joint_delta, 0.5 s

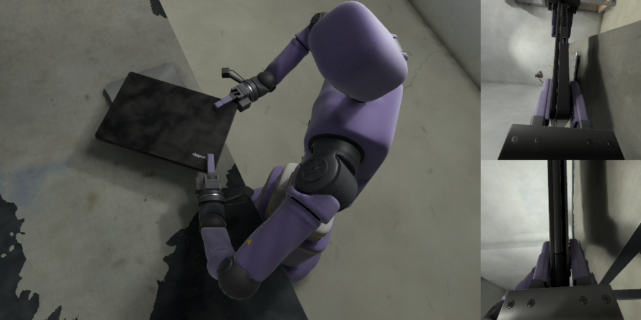R joints 52 57 -100 98 53 41 -95, 355 -74 74, 54 84 0, 4 -2 -100, 21. L joints 50 63 -101 101 39 45 94, 311 90 72, 43 -90 0, 3 2 -100, 21. Torso joints 265. Camera 200 483 951, 4 -44 -90, -92 -36 14

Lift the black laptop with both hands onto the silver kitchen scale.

R490504555383540561551479 L640260467209403556721480
